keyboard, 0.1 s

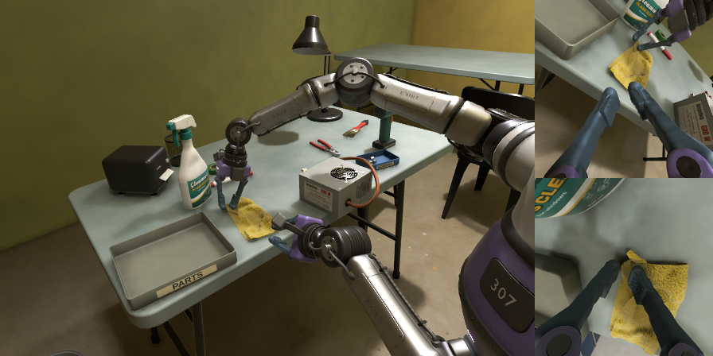R -150 525 820, -25 95 -19, 89 30 35, 14. L -11 484 619, -55 40 73, 26 -75 61, 14. Camera 548, -3 48 88, 100 7 0

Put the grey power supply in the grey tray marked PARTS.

R> a1 s1
